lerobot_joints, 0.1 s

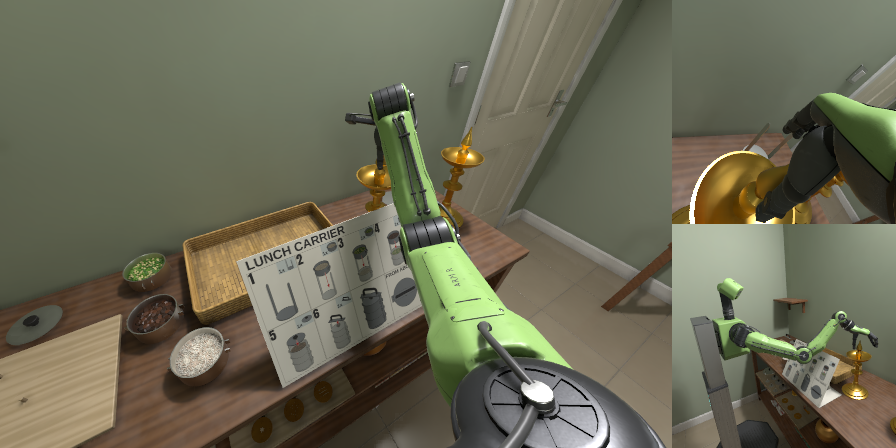R joints 59 37 74 -91 23, 633 -538 319, 13 -18 -97, 66 -72 22, 91, tips 15 -6 124, 21 99 126, 4 101 126, -13 102 122. Torso joints 696. Base. Head -33 40. Camera 121 -47 641, 64 -42 -64, -55 -84 0
{"j1.pos": 58.8, "j2.pos": 37.0, "j3.pos": 74.2, "j4.pos": -91.1, "j5.pos": 22.6, "grip.pos": 95, "thumb_x.pos": 15.3, "thumb_y.pos": -6.4, "thumb_z.pos": 124.4, "index_x.pos": 20.7, "index_y.pos": 99.0, "index_z.pos": 126.3, "middle_x.pos": 3.8, "middle_y.pos": 101.0, "middle_z.pos": 125.5, "ring_x.pos": -12.5, "ring_y.pos": 102.5, "ring_z.pos": 122.2, "t1.pos": 696.3, "forward.pos": 0.0, "left.pos": 0.0, "turn_left.pos": 0.0, "pan.pos": -33.1, "tilt.pos": 40.0}

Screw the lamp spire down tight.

{"j1.pos": 59.5, "j2.pos": 36.5, "j3.pos": 72.7, "j4.pos": -92.4, "j5.pos": 19.6, "grip.pos": 75, "thumb_x.pos": 15.3, "thumb_y.pos": 6.1, "thumb_z.pos": 124.7, "index_x.pos": 20.8, "index_y.pos": 92.3, "index_z.pos": 125.7, "middle_x.pos": 3.8, "middle_y.pos": 89.1, "middle_z.pos": 125.5, "ring_x.pos": -12.6, "ring_y.pos": 92.3, "ring_z.pos": 121.5, "t1.pos": 696.3, "forward.pos": 0.0, "left.pos": 0.0, "turn_left.pos": 0.0, "pan.pos": -33.0, "tilt.pos": 40.1}
